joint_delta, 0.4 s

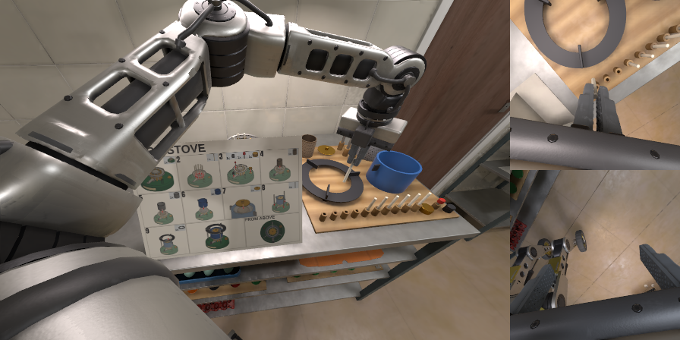R joints 139 103 -116 134 -81 113 -145, 250 -380 213, 0 0 -100, 0 -100 0, 110. L joints 112 9 -112 71 -71 74 47, 542 20 212, 17 -3 -98, -17 -99 0, 6. Torso joints 458. Base. Head 33 41. Camera 111 46 479, 63 41 -66, 54 -84 0

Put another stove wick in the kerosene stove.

R500500500501500500501500 L538651478604483511520499
